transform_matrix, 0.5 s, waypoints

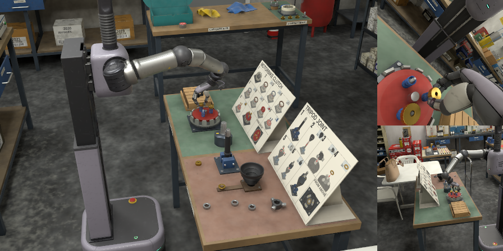R 458 44 98, 0 0 -100, -98 17 0, 18, tips 14 25 104, 20 54 105, 6 55 105, -8 36 47. Base. Camera 97 -1825 1123, 13 85 -52, 99 -17 -2
matrix: -0.174 -0.985 0.004 0.458 -0.985 0.174 0.003 0.044 -0.004 -0.003 -1.000 0.098; gripper: 0.018; thumb: 0.014 0.025 0.104; index: 0.020 0.054 0.105; middle: 0.006 0.055 0.105; ring: -0.008 0.036 0.047
base: 0.000 0.000 0.000

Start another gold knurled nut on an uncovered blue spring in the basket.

matrix: -0.824 -0.566 0.005 0.458 -0.566 0.824 -0.001 0.043 -0.004 -0.004 -1.000 0.097; gripper: 0.003; thumb: 0.015 0.046 0.096; index: 0.018 0.044 0.102; middle: 0.005 0.043 0.100
